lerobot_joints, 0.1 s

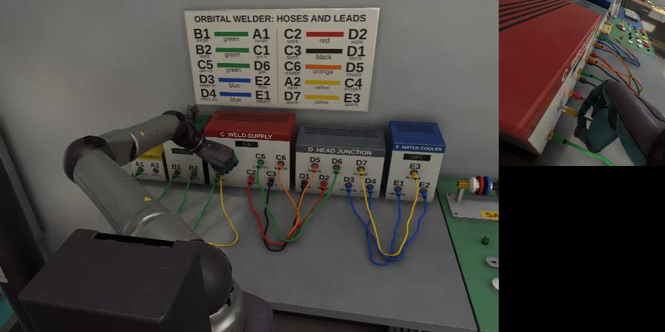R joints -54 80 -69 62 30 61 108, 689 142 95, 34 0 -94, 0 -100 0, 0, tips 17 37 106, 19 52 108, 7 45 63, -10 43 56, -22 41 52. Torso joints 692. Base. Camera -327 -192 761, 83 21 -53, 21 -98 -5
{"j1.pos": -53.5, "j2.pos": 80.1, "j3.pos": -68.9, "j4.pos": 61.7, "j5.pos": 29.7, "j6.pos": 61.5, "j7.pos": 107.8, "grip.pos": 0, "thumb_x.pos": 16.6, "thumb_y.pos": 36.8, "thumb_z.pos": 106.4, "index_x.pos": 19.1, "index_y.pos": 51.6, "index_z.pos": 108.5, "middle_x.pos": 6.9, "middle_y.pos": 44.6, "middle_z.pos": 63.1, "ring_x.pos": -10.1, "ring_y.pos": 42.9, "ring_z.pos": 56.5, "little_x.pos": -21.7, "little_y.pos": 41.3, "little_z.pos": 51.6, "t1.pos": 691.5, "forward.pos": 0.0, "left.pos": 0.0, "turn_left.pos": 0.0}

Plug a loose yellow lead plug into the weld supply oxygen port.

{"j1.pos": -52.7, "j2.pos": 80.4, "j3.pos": -68.9, "j4.pos": 60.0, "j5.pos": 29.6, "j6.pos": 62.0, "j7.pos": 108.0, "grip.pos": 1, "thumb_x.pos": 19.6, "thumb_y.pos": 51.4, "thumb_z.pos": 98.4, "index_x.pos": 22.2, "index_y.pos": 37.5, "index_z.pos": 98.4, "middle_x.pos": 6.9, "middle_y.pos": 44.6, "middle_z.pos": 63.7, "ring_x.pos": -10.2, "ring_y.pos": 43.1, "ring_z.pos": 56.1, "little_x.pos": -21.7, "little_y.pos": 42.3, "little_z.pos": 50.6, "t1.pos": 691.5, "forward.pos": 0.2, "left.pos": 0.0, "turn_left.pos": 0.0}
